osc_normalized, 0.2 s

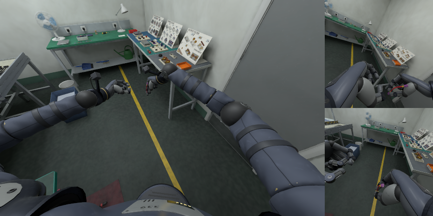R 620 147 313, -21 37 -90, 91 42 -4, 0, tips 15 39 124, 17 55 125, 7 45 63, -10 43 56, -22 42 51. L 584 228 371, 43 -79 -44, -88 -48 0, 8, tips 18 -30 107, 18 -63 108, 6 -44 74, -9 -40 66, -21 -39 60. Base. Head 6 49. Camera 127 8 744, 66 7 -75, 10 -100 0

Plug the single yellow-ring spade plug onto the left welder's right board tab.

[0.000, 0.000, 0.000, 0.000, 0.000, 0.000, 1.00, 0.000, 0.000, 0.000, 0.000, 0.000, 0.000, 0.000, 0.000, 0.000, 0.000, 0.000, 0.000, 0.000, 0.000, 0.000, 0.000, 0.000, 0.000, 0.000, 0.000, 0.000, 0.81, 0.000, 0.000, 0.000, 0.000, 0.000, 0.000, 0.000, 0.000, 0.000, 0.000, 0.000, 0.000, 0.000, 0.000, 0.000, 0.057, 0.000, 0.012, 0.000, 0.000]
